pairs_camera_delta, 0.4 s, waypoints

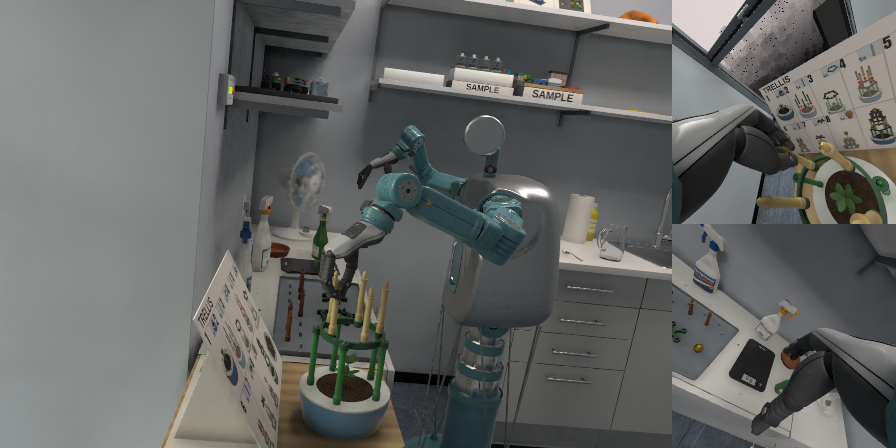R 146 -131 2008, -12 97 20, -99 -14 6, 96, tips 15 -12 123, 21 106 124, 4 106 125. L 3 126 1030, -12 97 21, 79 -3 61, 3, tips 15 -37 125, 22 -57 125, 4 -53 123. Base. Camera 607, 12 -97 -20

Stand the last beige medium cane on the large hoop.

L: position x=+0 y=-1 z=+0 grip=+1 thumb thumb_x=+1 thumb_y=+1 thumb_z=+0 index index_x=+0 index_y=-1 index_z=+0 middle middle_x=+0 middle_y=-1 middle_z=+0 | base forward=+0 left=+0 turn_left=+0.0
